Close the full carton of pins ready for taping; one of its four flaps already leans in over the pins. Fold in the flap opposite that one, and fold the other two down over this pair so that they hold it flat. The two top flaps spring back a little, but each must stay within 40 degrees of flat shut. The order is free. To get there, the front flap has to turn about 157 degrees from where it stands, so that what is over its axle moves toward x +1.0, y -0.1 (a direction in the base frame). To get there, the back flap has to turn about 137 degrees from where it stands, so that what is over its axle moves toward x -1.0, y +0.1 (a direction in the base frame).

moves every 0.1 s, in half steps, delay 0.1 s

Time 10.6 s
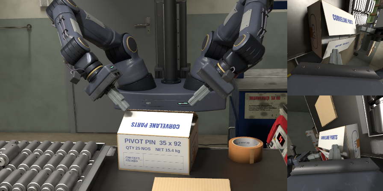C514 R485585547564571471436571529000e428518636 L534585555431571518432429517000e597511613

R441426530500500500540 L566426498500500500540
R444434530500500500540 L565434499500500500540
R455446526500500500540e488486532 L552446501500502500540
R474470514500500500540 L528472501500502500540
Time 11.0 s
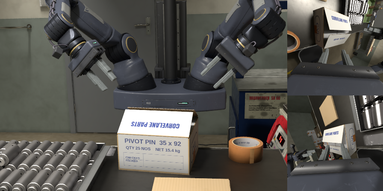C514 R472568553564571470436571529043e425510646 L548568554432571517431429517049e601506619

R490490505500500500540 L508492500500500500540
R500500503500498500538 L500498500500500500532
hold
hold
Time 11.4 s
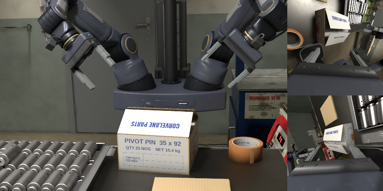C514 R469565554564571470435571529101e424509649 L552565554432571518431429518107e602505620

hold
R501498501
hold
hold
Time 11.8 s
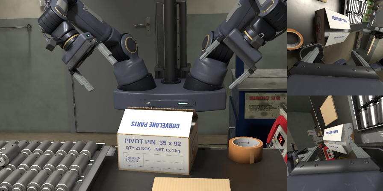C514 R469565554564571471435571529110e424509649 L552565554432571518431429518110e602505620

hold
hold
hold
hold
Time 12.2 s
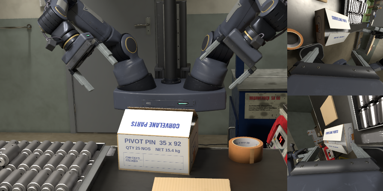C514 R469565554564571471435571529110e424509649 L552565554432571518431429518110e602505620

done
